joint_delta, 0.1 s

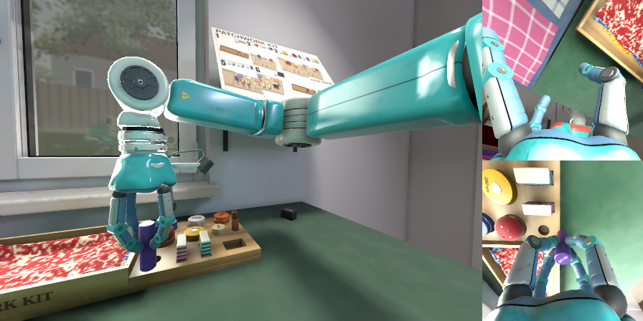R joints 86 37 -66 104 -91 96 143, 425 -79 864, 1 -2 -100, -51 86 -2, 16, tips 0 -14 123, 15 0 123, 0 15 124, -15 0 122. L joints 88 67 -58 108 -77 102 35, 441 251 968, 0 1 -100, 88 -47 0, 67, tips 0 40 124, 96 0 109, 0 -40 123, -96 0 109. Torso joints 329. Base. Head -36 2. Camera 152 -53 988, 81 -59 -4, -59 -81 0

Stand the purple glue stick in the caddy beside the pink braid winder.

R499505500479497499474485t500512493i483500491m500481490r515500491 L500500500500500500500499t500500500i500500500m500500500r500500500
